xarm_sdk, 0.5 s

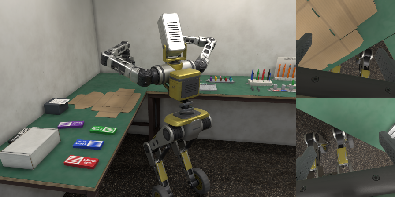R 343 -213 979, 0 0 -100, 0 -100 0, 110. L 483 141 945, 0 0 -100, 0 -100 0, 110. Base. Camera -1112 868 1432, 80 -46 -38, -51 -86 -3
right.set_servo_cartesian([342.7, -213.1, 978.5, -179.9, 0.0, 0.0])
right.set_gripper_position(850)
left.set_servo_cartesian([482.6, 140.7, 945.0, 180.0, 0.0, 0.0])
left.set_gripper_position(850)
base.move(0.0, 0.0, 0.0)

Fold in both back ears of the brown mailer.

right.set_servo_cartesian([342.2, -212.8, 978.8, -180.0, 0.0, 0.0])
left.set_servo_cartesian([482.2, 140.9, 945.2, 180.0, 0.0, 0.0])
base.move(76.3, 1.7, 1.6)
